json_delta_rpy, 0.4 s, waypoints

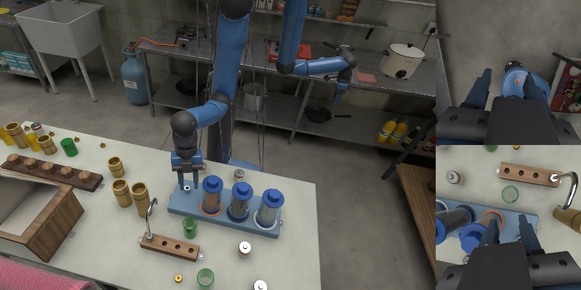R 254 -582 241, 24 -16 -96, -64 -77 -3, 36. L 341 450 151, 8 4 -100, 43 -90 0, 56. Base. Camera 636 -900 925, -46 54 -70, 72 69 6

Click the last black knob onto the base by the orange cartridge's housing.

{"right": {"position": {"x": -5.5, "y": -7.2, "z": -8.5}, "rotation": {"roll": -3.4, "pitch": -1.3, "yaw": 0.0}}, "left": {"position": {"x": -0.2, "y": 0.2, "z": -0.4}}, "base": {"forward": -0.1, "left": -0.1, "turn_left": 0.0}}
